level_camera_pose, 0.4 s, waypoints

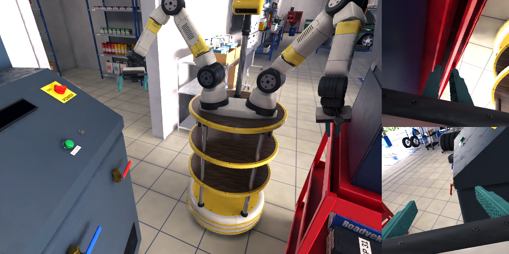R -282 339 968, 11 34 -93, -99 2 -11, 110. L 607 447 739, 46 86 24, -82 30 49, 18. Camera 1405, 1 50 87, 100 -1 0
R430585492511534407401502489110 L652612435546586524418530549018

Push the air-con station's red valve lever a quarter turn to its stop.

R429585492 L657622438545585525419528551018
